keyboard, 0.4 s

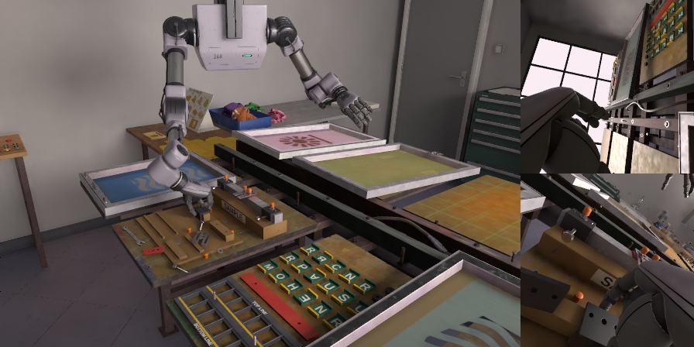R -202 630 1265, 11 99 8, 89 -14 44, 26, tips 15 17 124, 23 73 126, 5 44 74, -11 40 66, -27 37 60. L 376 386 1491, 62 74 -28, 13 26 96, 96, tips 15 12 123, 26 -105 124, 5 -106 125, -16 -106 122, -40 -102 103. Base. Camera 668, 0 36 93, 100 0 0

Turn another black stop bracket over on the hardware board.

R> x17 thumb 0 5 0 index 0 -5 -1 middle 0 0 -1 ring 0 0 -2 little 0 0 -1
